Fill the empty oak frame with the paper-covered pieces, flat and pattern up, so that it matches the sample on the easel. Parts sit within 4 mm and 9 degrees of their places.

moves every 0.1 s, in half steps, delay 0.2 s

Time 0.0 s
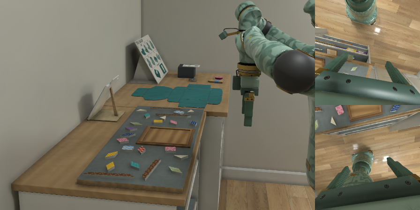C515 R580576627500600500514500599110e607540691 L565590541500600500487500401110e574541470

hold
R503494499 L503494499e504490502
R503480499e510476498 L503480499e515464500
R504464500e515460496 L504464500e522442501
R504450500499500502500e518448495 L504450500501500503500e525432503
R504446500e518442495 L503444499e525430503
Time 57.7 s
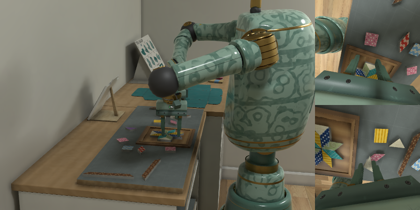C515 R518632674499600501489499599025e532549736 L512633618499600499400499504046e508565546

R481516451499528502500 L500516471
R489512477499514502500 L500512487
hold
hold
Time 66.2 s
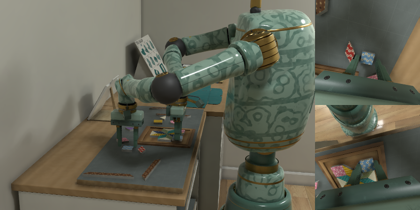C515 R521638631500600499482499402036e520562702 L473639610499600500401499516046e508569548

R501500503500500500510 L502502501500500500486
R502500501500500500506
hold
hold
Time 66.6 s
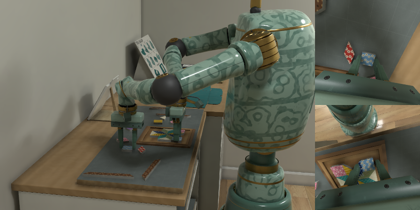C515 R521638632500600499482499402044e521563703 L474640610499600500401499516036e508570549

R500496500 L500496500500500500495
R500486504 L504486502
R501474516500500500484 L507476508
R501470540 L515470525
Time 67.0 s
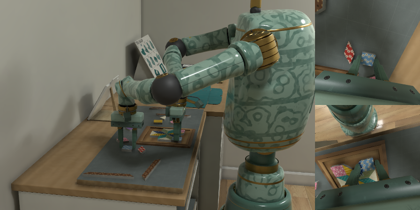C515 R521637632500600499482499402042e520562703 L474639610499600500401499516036e508569549

R499470568 L523470541
R500482595501498498500 L530474558
R500492610 L537480568
R499498616 L539488569
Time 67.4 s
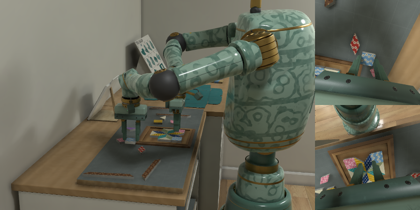C515 R520631646500600499483499402026e523557717 L478633618499600500401499516036e506567553

R500500619 L540496570
R501500617502498501500 L540500570
R501500617 L538498570
R501500617 L538498570
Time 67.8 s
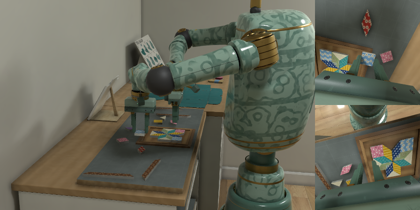C515 R520631671500600499484499401026e535555740 L486632634499600500401499516036e504566565

R501502617 L539500569
R500506615 L540500570500502500500
R499512612 L537502568
R499518597 L532510559
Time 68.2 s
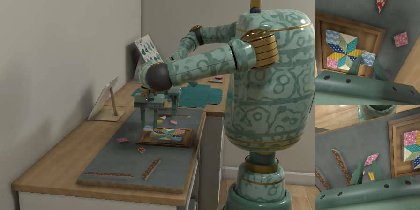C515 R519632696500600499484499401026e554553757 L494632649499600499401499517036e504567579

R500520577 L525516545
R500516547 L516516527
R501510522 L509512513
R501506507
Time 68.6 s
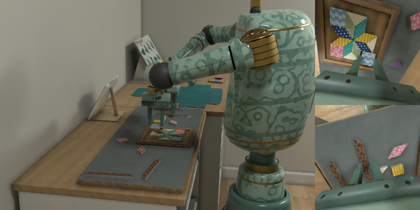C515 R518636713500600499484499401026e565554763 L499635659499600499401499517036e506569589

hold
R501500498500498500500
hold
hold
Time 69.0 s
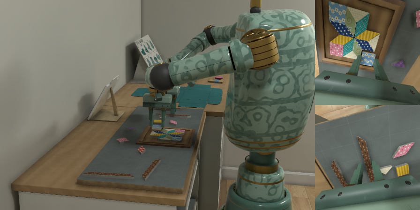C515 R519637714500600499484499401026e566554763 L500635660499600499401499517036e506569589

hold
hold
R501498498
hold
R501498498
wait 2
R501506498 L500508500
R501514498501502498500 L502516501
R500514500 L503514497
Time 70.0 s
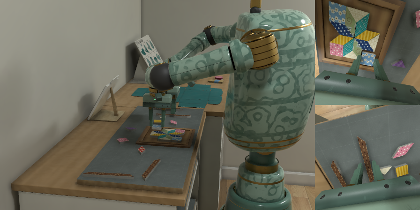C515 R518637714500600499485499401026e565554763 L500636660499600499401499517036e506569589

R500510500500500500500 L505506494
L505502494
hold
R500500500
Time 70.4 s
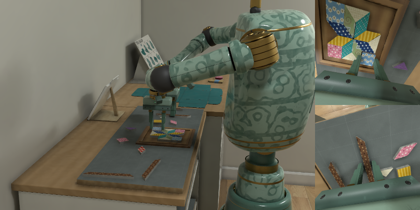C515 R518640713501600499484499401026e564555763 L500638659499600499401499517036e507571589

R500500500500500500486 L500500500499500502510
L500500500499500502506
hold
hold
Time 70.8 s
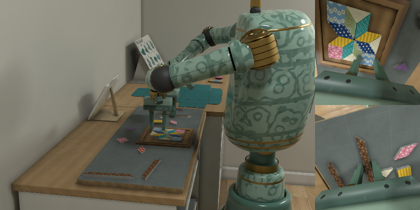C515 R518640713501600499484499401016e564555763 L500638659499600499401499517046e507571589

R501498498 L500496500
R500488496500500500495 L497486497500498500500
R500476487 L493474492500494500504
R497468463 L476470480501486498500
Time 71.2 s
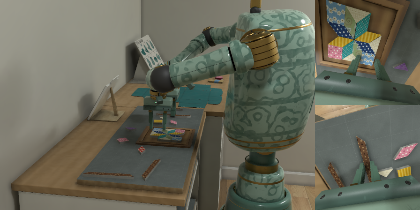C515 R518639713501600499484499401016e564555763 L500638659499600499401499517042e506570589

R494468438 L459472465501478498500
R490474416 L443482452500470500500
R490482403500502500500 L435492445500466500500
R490490398 L431498444500464500500
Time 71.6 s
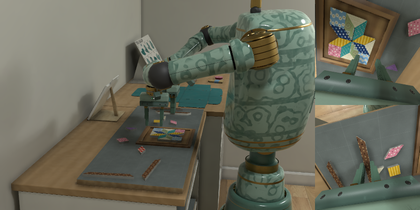C515 R518633704501600499484500401016e556554759 L494632653499600499400499504046e504566582

R491496396 L432500442500462500500
R491500396e425502430 L432506442499462502500
R492504399 L433512445499464502500
R491510414499502502500 L443516452500468500500
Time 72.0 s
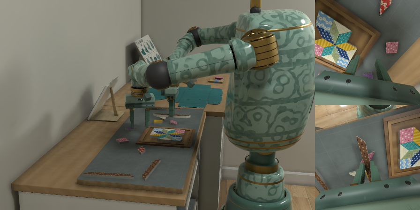C515 R516632682501600500483500401016e539555745 L479632641499600499403499477046e503565574

R494516433 L456518462502476501500
R497514459 L473516477499486502500
R500510480 L487512490499494502500
R501506494
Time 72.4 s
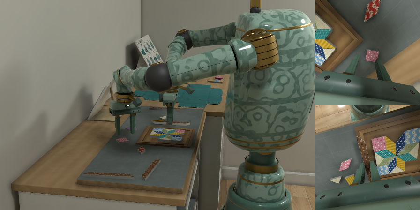C515 R514634665501600500482500402016e530557732 L468636631499600499410499457046e503566571

hold
hold
hold
hold
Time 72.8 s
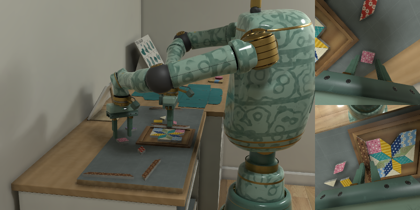C515 R514635663500600499482499402016e530558732 L467637631499600499410498456046e504567571

L500500500500498500500
R501500503
L502500501500500500500
hold
R502498501
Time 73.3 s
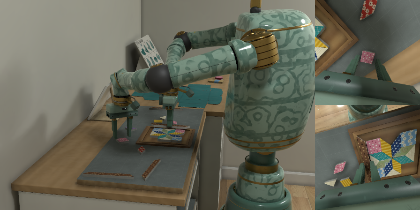C515 R514636664500600499482499402016e530558732 L467637631499600499411498455046e504567571

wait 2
R502506501 L501506498
R502512501 L501510498
R502510496 L500508500
R499504493 L500502500
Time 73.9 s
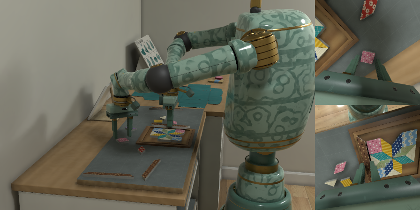C515 R514636664500600499482500402016e530559732 L467638630499600499411498455046e504567571

hold
L501500498
R503502499 L502504501
R503504499 L502508501
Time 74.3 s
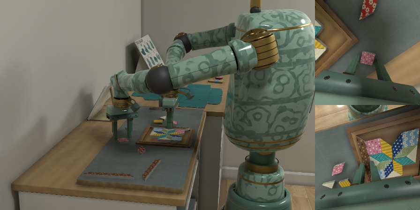C515 R514637663500600500482500402016e530560731 L467639630499600499411499455046e504568571

R502502501
R501500503500500500510 L500502500501500498486
R501500503500500500506
hold
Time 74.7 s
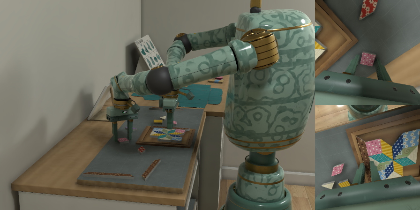C515 R514638663500600499482500402016e530560731 L467640631499600499411499455046e504569571

hold
R500496500 L501496498
R500486504 L503486499499504502495
R500474513500500500504 L506474501499512502500
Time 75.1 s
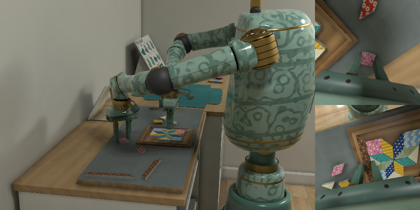C515 R514638663500600499482500402022e530560731 L467640631500600499411499455036e504568571

R500470538 L516468503500532500500
R498472565500498500500 L527470504500554500500
R498482590 L535478505500572500500
R498492605500498500500 L539488507500584500500
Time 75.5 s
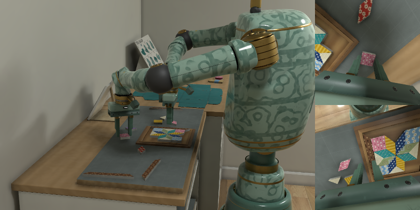C515 R514632671500600499483499401026e534556739 L470634631499600499403498477036e503566569

R497498611 L543496507498590499500
R498498609500498500500 L543498507498590499500
R500500610 L541498506500590500500
R499500612503498499500 L541500506501590498500
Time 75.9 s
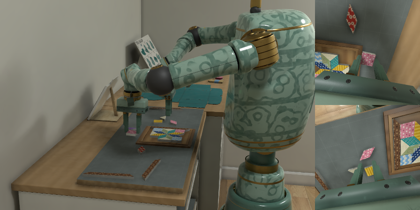C515 R513631694500600499484499401026e550554754 L479633633498600499409499541036e504568566

R497500611503498499500 L542500504498590499500
R498500609 L544500505500590500500
R498506609500498500500 L541500506500590500500
R499512607 L541500506500588500500
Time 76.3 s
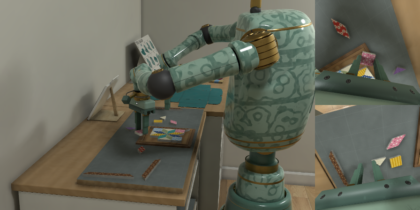C515 R512632718500600499486499401026e565552763 L487633634499600500454500589036e505571565

R498516594502498501500 L535506505500576500500
R499518574 L528512502500558500500
R499516544 L517512501500536500500
R500512520 L508510502500518500500
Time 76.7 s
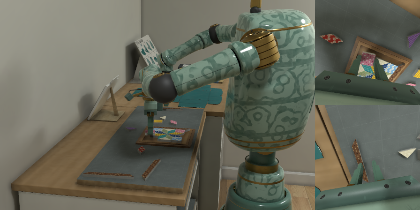C515 R511635739500600499487499401026e573553766 L495634635499600500509500600036e506574564

R499506506
L503502499
hold
hold
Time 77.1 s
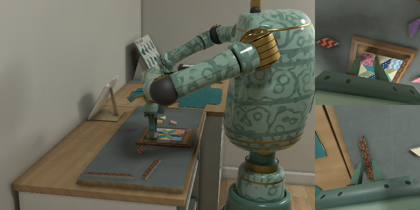C515 R511637741500600499487499401026e574553766 L496635635499600500517500599036e507575565

hold
hold
R500506500 L500508500
R501512498498498499500 L502514501498500499500
R503514499 L505512503
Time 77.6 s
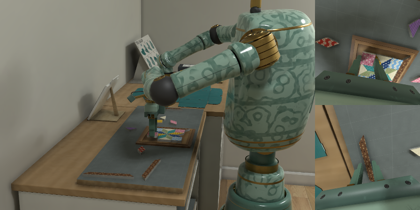C515 R511637741500600500487500401026e574554766 L496636635499600500517500599036e507575565

R502512501 L507506503
L505502503
R501502498500500500486 L502500501500500500510
L501500498500500500506
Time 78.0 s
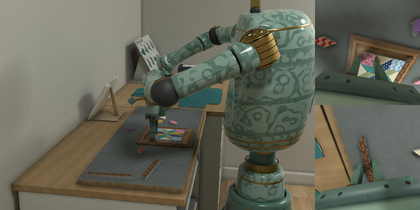C515 R511640741500600499488499401026e573555766 L497638636499600499517501599036e507576566

hold
R500498500
R500496500 L500498500
R498486495502504501495 L498486495
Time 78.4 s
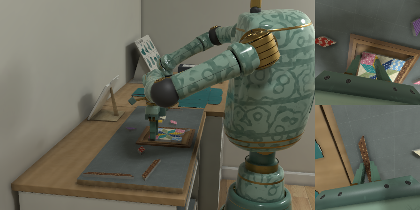C515 R511640741501600499488499401016e573555766 L497638636499600499517501599042e507576566

R499474484502508501500e497486501 L495474487502500501484
R493468459500520500500e484484497 L486470465
R486470432500534500500 L476472438500498500500
R479476407500546500500 L466482416
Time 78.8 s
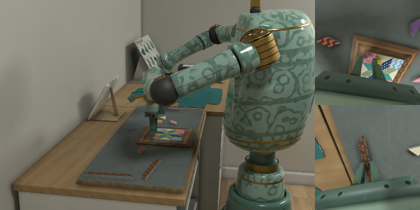C515 R510635737500600499480499402016e572552766 L495634632499600500517500599026e507574561

R476480390500554500500 L461492404
R476488385500556500500 L459498399501498498500
R476496385500558500500e416498452 L458500397500496500500
R474498384500558500500e415496445 L458500397
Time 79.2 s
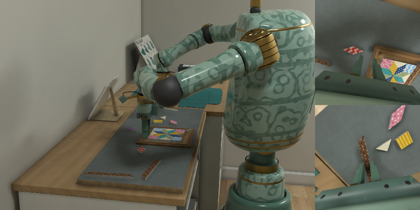C515 R505631715500600500446500416016e558552760 L488631613499600500515500599026e510571545

R476498385500558500500e419498438 L457500398498498499500
R476498385499558502500e422498431 L459500397
R476500385497558501500e425498423 L459498397500498500500
R476500385497558501500 L457498398499496502500
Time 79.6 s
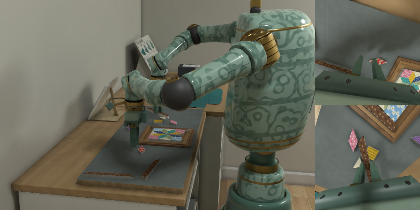C515 R500631690500600500415500447016e540551746 L479631590500600500514500599026e517569530

R476498385499558502500 L457500398
R476500385499558502500 L459506399
R477502388500556500500 L460514400500498500500
R478510404500548500500 L464518415
